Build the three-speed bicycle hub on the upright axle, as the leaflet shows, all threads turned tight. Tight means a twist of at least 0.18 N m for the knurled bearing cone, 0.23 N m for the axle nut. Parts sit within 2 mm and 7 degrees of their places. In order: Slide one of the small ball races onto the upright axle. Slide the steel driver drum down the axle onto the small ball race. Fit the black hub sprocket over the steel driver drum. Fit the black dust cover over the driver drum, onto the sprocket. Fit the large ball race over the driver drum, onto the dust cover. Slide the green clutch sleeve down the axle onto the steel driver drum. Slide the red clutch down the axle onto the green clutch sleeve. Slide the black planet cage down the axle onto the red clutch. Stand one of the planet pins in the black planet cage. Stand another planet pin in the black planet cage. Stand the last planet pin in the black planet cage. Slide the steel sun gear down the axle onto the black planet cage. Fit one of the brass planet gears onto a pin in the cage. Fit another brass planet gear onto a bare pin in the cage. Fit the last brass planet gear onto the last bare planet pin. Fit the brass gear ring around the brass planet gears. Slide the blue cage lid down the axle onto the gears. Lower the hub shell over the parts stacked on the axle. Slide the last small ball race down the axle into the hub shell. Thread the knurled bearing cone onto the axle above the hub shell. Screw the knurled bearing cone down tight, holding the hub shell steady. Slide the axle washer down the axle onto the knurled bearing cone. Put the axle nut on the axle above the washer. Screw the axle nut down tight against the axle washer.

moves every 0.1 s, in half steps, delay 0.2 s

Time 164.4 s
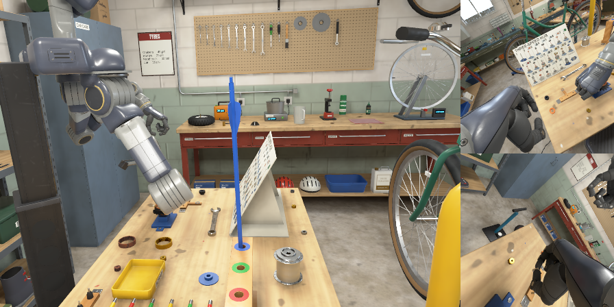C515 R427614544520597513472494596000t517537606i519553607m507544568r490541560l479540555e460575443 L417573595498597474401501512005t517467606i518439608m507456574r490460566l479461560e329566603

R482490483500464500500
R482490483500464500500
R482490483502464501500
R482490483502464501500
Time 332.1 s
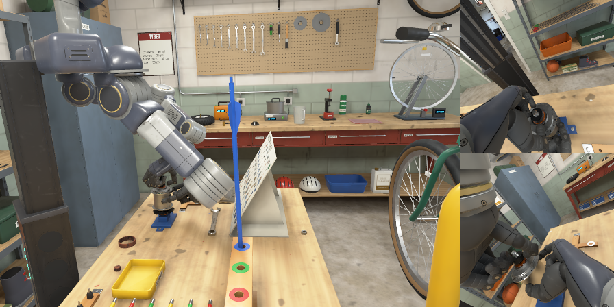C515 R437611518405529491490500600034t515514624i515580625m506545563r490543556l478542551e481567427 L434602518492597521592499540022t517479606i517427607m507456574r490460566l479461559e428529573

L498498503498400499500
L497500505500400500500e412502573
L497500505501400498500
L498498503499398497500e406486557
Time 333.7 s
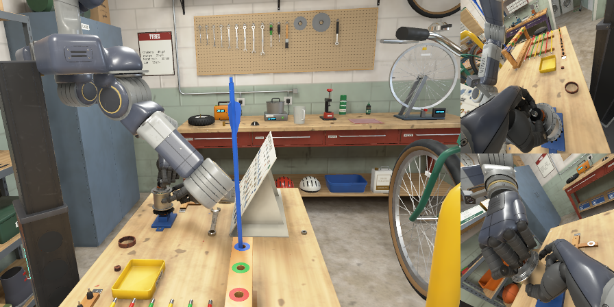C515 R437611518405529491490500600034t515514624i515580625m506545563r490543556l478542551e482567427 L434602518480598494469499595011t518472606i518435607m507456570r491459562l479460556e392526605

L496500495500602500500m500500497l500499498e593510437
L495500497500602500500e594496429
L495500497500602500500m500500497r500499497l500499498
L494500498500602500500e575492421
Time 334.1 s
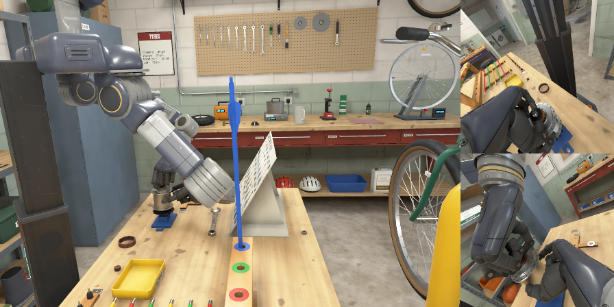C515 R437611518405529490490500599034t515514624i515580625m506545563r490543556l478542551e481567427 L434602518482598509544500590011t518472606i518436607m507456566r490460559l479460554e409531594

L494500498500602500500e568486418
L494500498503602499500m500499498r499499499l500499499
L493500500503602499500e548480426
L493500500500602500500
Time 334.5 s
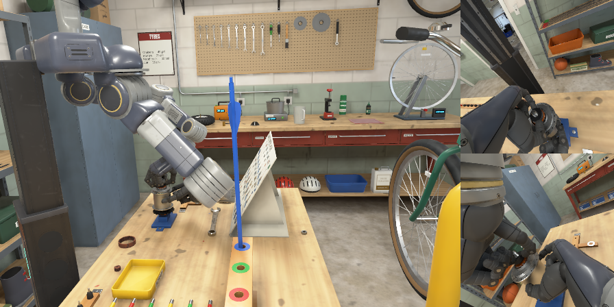C515 R437611518405529491490500599033t515514624i515580625m506545563r490543556l478542551e481567428 L434602518493598519594500533011t519472606i518436607m507456564r490459557l478459552e426529577

L493500500500602500500e530478438
L494500501500602500500
L494500501500602500500e517472456
L494500501501602498500
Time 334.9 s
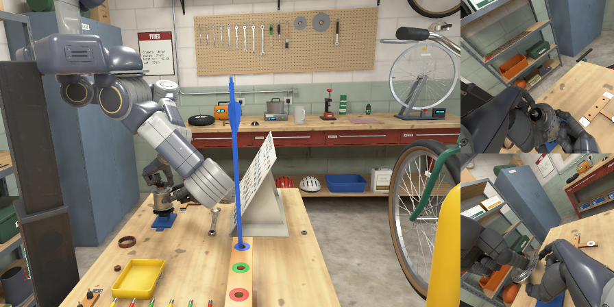C515 R437611518405529491490500600033t515514624i515580625m506545563r490543556l478542551e482567427 L433602518509598519590500457012t519472606i518436607m507455562r490458556l478458551e435525562

L496500502499600497500e509468472
L496500502498590499500t498493497r500499499
L496500502500574500500
L496500499500544500500
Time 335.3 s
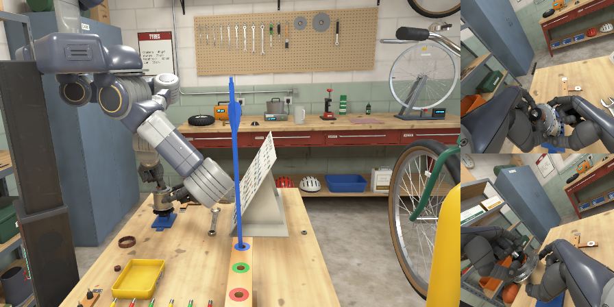C515 R437611518405529491490500600033t515514624i515580625m506545563r490543556l478542551e481567428 L433602518519598507535500406011t519472606i518435608m507455562r490458556l478458551e438520553

hold
L496500499500502500500
hold
Lt499494498i501509496
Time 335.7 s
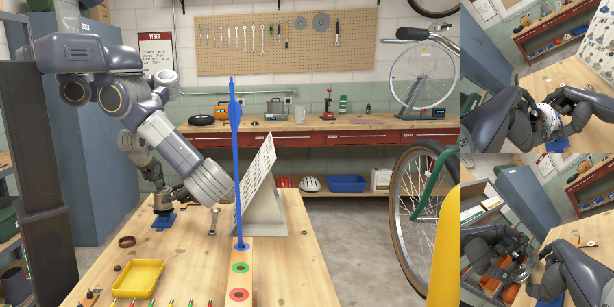C515 R437611518405529491490500600033t515514624i515580625m506545563r490543556l478542551e481567428 L434602518520598502508501400011t518472606i518435608m507455562r490457556l478458551e438516551

Lt500498499i501504499
L497500498498496499500t500501500i500499500e500494500
L497500498498494499500t500502500i500498500
L496500499500492500500t499504501i499498500
L496500499500470500500t499505501i499497499
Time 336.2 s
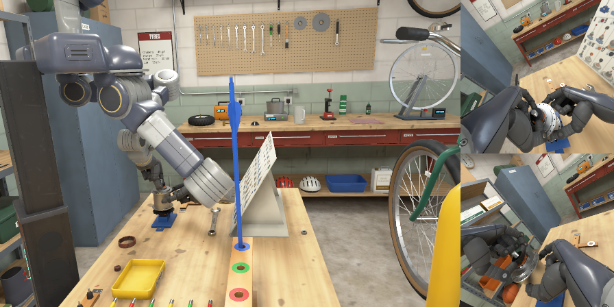C515 R437611518405529491490500600033t515514624i515580625m506545563r490543556l478542551e481567427 L434602518521598502509500400012t518472606i518434608m507455562r490457556l478458551e438516551

L498500499500442500500t499505500i499494500m500501505r500502503l500500502
L498500499500418500500i499494499m500501506r500502506l501502505e495526514
L498500499501402498500i500497500m500500506r500501505l500501503
L501498498501398498500m500500506r500500503l501502505e488528535
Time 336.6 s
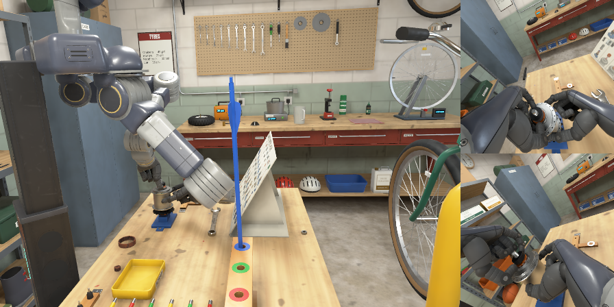C515 R437611518405529491490500600033t515514624i515580625m506545563r490543556l478542551e482567427 L433602518519598507532500405019t517477607i517430608m507455563r490458556l478458551e438519552

L500500500500398500500i500501500m500500506r500500502
L498500499498398499500r500500502e479522553
L498500499498398499500r500500502l500500502
L500500500500398500500r500500502e464520567
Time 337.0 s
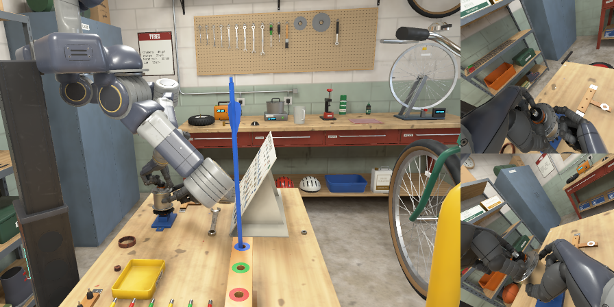C515 R437611518405529491490500600033t515514624i515580625m506545563r490543556l478542551e481567428 L434602518509598519589500455022t517479607i517427607m507456572r490459562l479460557e436525560

L501500503500398500500r500500502
L501500503499398497500r500500502e446514580
L499500502498398499500e437510583
L498498503500398500500r500501501
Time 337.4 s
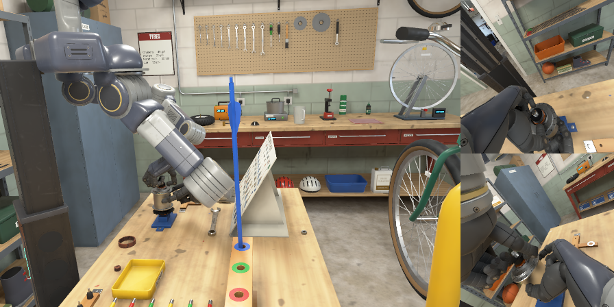C515 R437611518405529491490500600033t515514624i515580625m506545563r490543556l478542551e481566428 L434602518493598520595500532022t517479607i517427607m507456574r490459564l478461559e428530574

L498498503500398500500e416508578
L498498503501396498500
L496500502501396498500e405494566
L496500502498398499500
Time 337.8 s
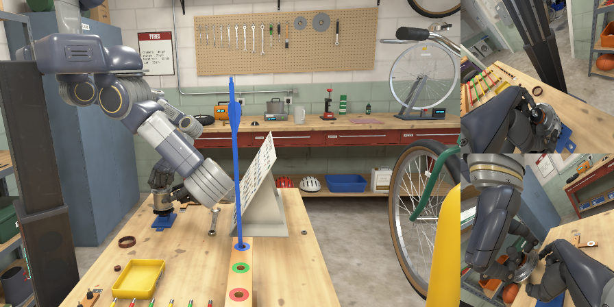C515 R437611518405529491490500600033t515514624i515580625m506545563r490543556l478542551e481567427 L434602518480598508535499594022t517479607i517427607m507456574r490460566l478460559e407532596

L495500504499400497500e420466543
L496498502501418498500
L496498499500438500500
L497500501500448500500
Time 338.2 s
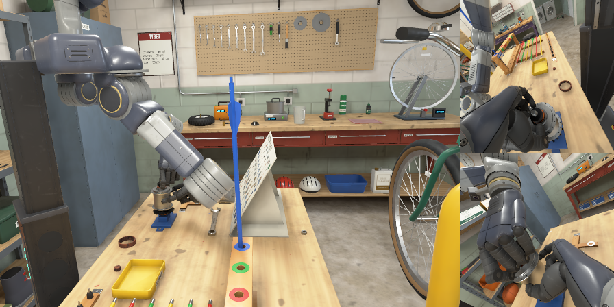C515 R437611518405529491490500600033t515514624i515580625m506545563r490543556l478542551e481567427 L434603518480598494467499594022t517479607i517427607m507456574r490460566l478460559e393528604

L496500499500450500500e474500509
L492500497498448499500e432578512
L494500498498444499500e411624500
L497500501501440498500
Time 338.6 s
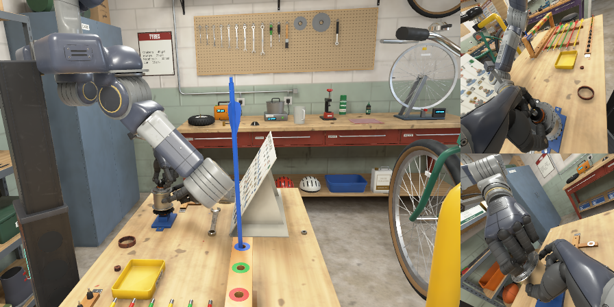C515 R437611518405529491490500600033t515514624i515580625m506545563r490543556l478542551e481567427 L433603518485598485427499569022t517479607i517427607m507456574r490460566l478460559e383528607

L499500502503434499500m499501501
L497500501503420499500
L497500501503410499500t501494500i501506500e457636413
L498500499503414499500t501491500i501507500
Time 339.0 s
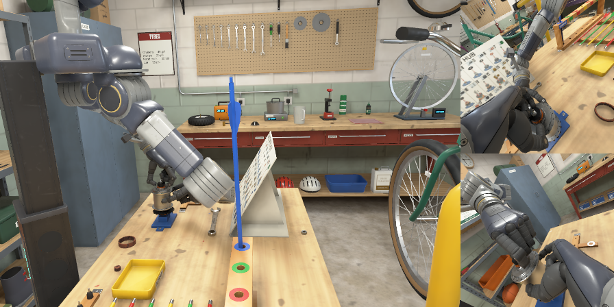C515 R437611518405529491490500600033t514514624i515580625m506545563r490543556l478542551e481567427 L433602518494598480403500526022t517479607i517427607m506456574r490460566l478460559e365557599

L496500499502432501500t500497499i500503499m500500499r500500499
L496500499502466501500t500499500i500503500r500499500
Lt499503499i500502499
L497504501502502501500t500498499i501506498m501500498r500499498l501500499
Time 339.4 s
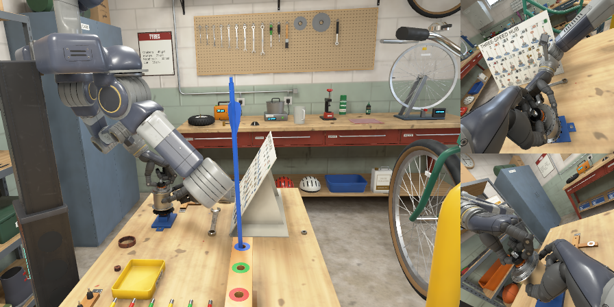C515 R437611518405529491490500600033t515514624i515580625m506545563r490543556l478542551e482567428 L433602518507598479405500470014t517473606i517432607m506457574r490460566l478460559e363575583

L496502499502514501500t500495498i501508497m501500497r500500497l501500497
L496502499502540501500i501507498m500500497r500500497
L497502498500566500500t500495498i501507498m500500497r500500497
L497502498500584500500t500495498i501508497m500500497r500500497l500500498
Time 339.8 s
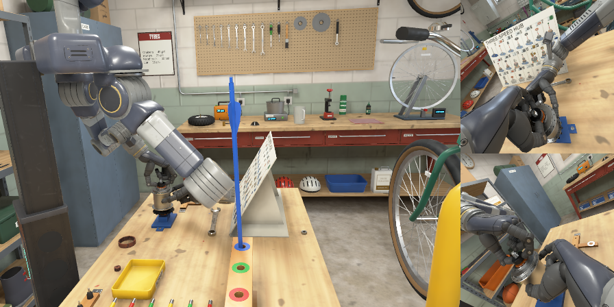C515 R437611518405529491490500600033t515514624i515580625m506545563r490543556l478542551e481567428 L434602518506598480404500473012t517473606i518434607m506457572r490459564l479460558e363574584

L496502499500592500500m500500497l500500498e553352589
L497500498497580501500m500500497r500500497l500499498
L497498498497566501500m500500497l501499498
L497500498498560499500m500500497r500499497l500499498e575382517
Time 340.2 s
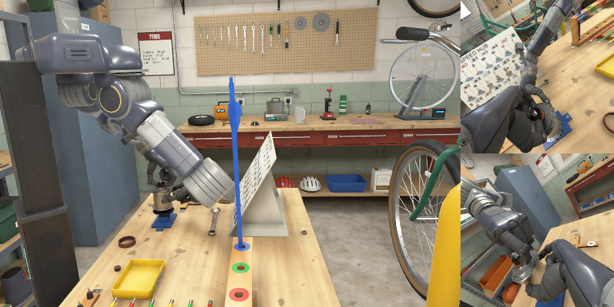C515 R437611518405529491490500600033t514514624i515580625m506545563r490543556l478542551e481567427 L433603518493598481405499531011t517471605i518434606m506457568r490460561l479460555e369551602

L498500499500556500500m500500497l500499498e561420503
L498500499500556500500e542464495
L498500499498556499500m500499498r500499498l500499498e524512490
L498500499498556499500e513546487
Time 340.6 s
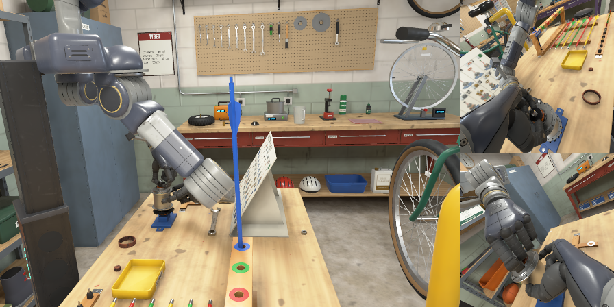C515 R437611518405529491490500600033t515514624i515580625m506545563r490543556l478542551e481567427 L433603518485598486429499570011t517471606i518435606m506457565r490459558l478459552e384527607

L497500498500572500500t499498499i501506498m500498499
L498500496500592500500r499499499
L498500496500602500500e589518454
L496500495500604500500
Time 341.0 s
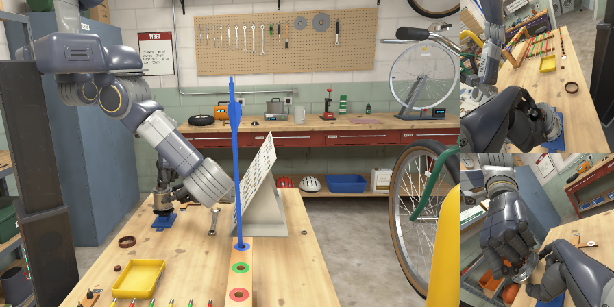C515 R437611518405529491490500600033t514514624i515580625m506545563r490543556l478542551e481567427 L433603518480598494469499595011t518471606i518434607m506456563r490458556l478458551e391533604

L496500495500604500500t499497498i501507498r500499500e598498434
L493500496500604500500t499496497i501508497
L493500496500604500500t499495497e585486420
L495500497500604500500e580468417
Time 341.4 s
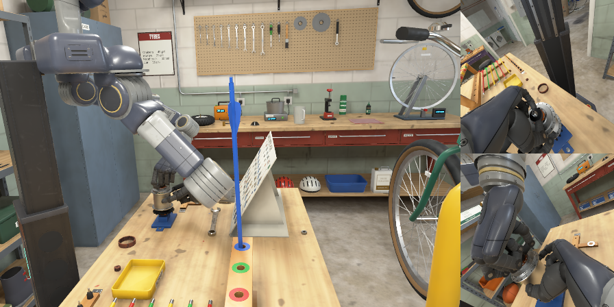C515 R437611518405529490490500599033t515514624i515580625m506545563r490543556l478542551e481567427 L434602518483598511554500584012t518472606i518435607m506455562r490457556l478458550e416535588

L494500498501604498500e569468416
L494500498501604498500e554478420
L493500500501604498500e544478424
L493500500501604498500
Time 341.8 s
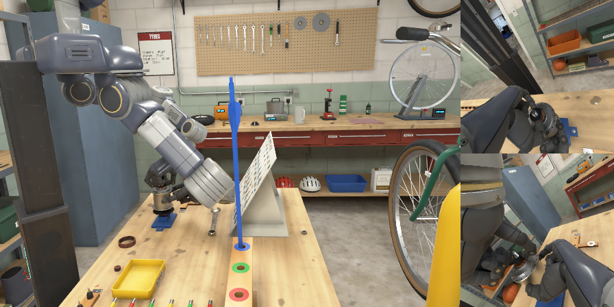C515 R437611518405529491490500600033t515514624i515580625m506545563r490543556l478542551e481567427 L434603518493598519595500530012t518472606i518435607m506455562r490457556l478458550e428530574

L493500500501604498500e526476443
L494500501501604498500
L494500501501604498500e516468458
L494500501501604498500
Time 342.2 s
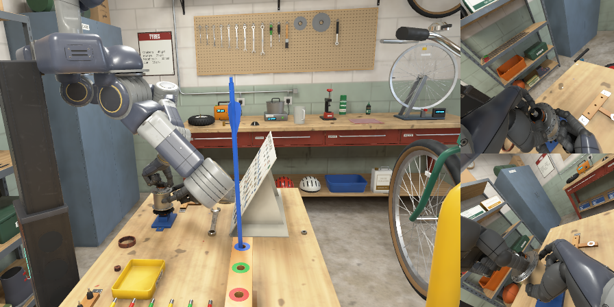C515 R437611518405529491490500600033t515514624i515580625m506545563r490543556l478542551e481567427 L433603518509598518588500453012t518472606i518435607m506455562r490457556l478458550e435526560

L496500502500596500500
L496500502498582499500e503470488
L494500501499552497500
L496500499499522497500
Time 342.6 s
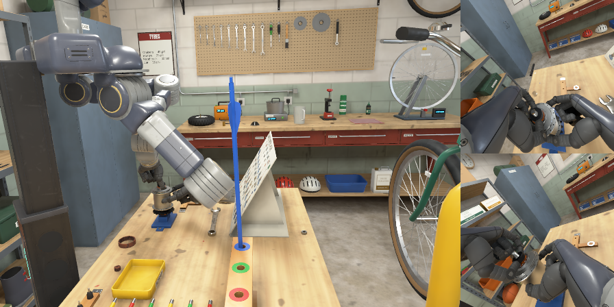C515 R437611518405529491490500600033t515514624i515580625m506545563r490543556l478542551e481567427 L434603518519598507531501405012t518471606i518435607m506455562r490457556l478458550e438520553

hold
hold
hold
hold
